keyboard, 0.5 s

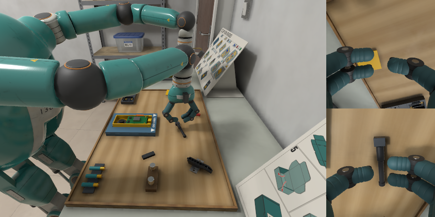R 56 383 517, 0 100 0, 96 0 27, 15, tips 0 -17 129, 12 16 130, -12 16 130. L 86 314 751, -1 100 0, -42 -1 -91, 15, tips 0 17 129, 12 -16 131, -12 -16 131. Base. Camera 430, -1 54 84, 100 2 0

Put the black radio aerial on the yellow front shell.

R> f12 s1 x1 L> x1
